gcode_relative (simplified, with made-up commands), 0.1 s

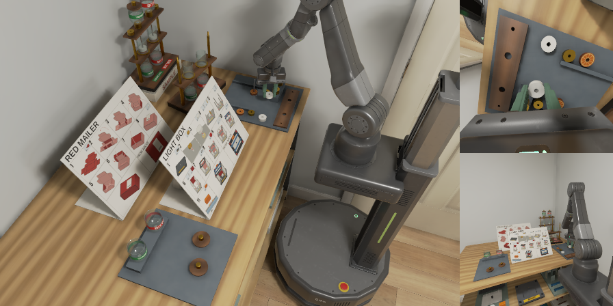R 437 -201 74, 0 0 -100, 92 39 0, 30. Base. Camera 162 1042 1165, 22 -61 -76, -94 -34 0

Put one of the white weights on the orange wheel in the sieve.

G91 G1 X14.4 Y-11.1 Z14.0 A0.0 B0.0 C0.0 S0.0
